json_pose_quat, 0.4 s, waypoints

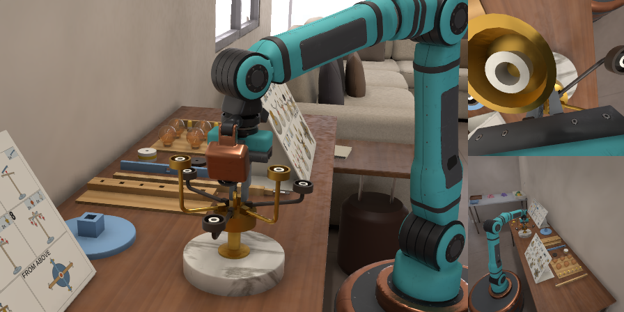R 361 585 141, 0 0 -100, -98 -21 0, 11. Base. Camera -48 1437 537, 42 -85 -32, -89 -45 2
{"arm": {"position": [0.361, 0.585, 0.141], "rotation": [0.000, -0.777, 0.629, 0.002], "gripper": 0.011}, "base": [0.000, 0.000, 0.000]}

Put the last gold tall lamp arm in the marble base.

{"arm": {"position": [0.361, 0.584, 0.134], "rotation": [-0.001, -0.777, 0.629, 0.000], "gripper": 0.000}}
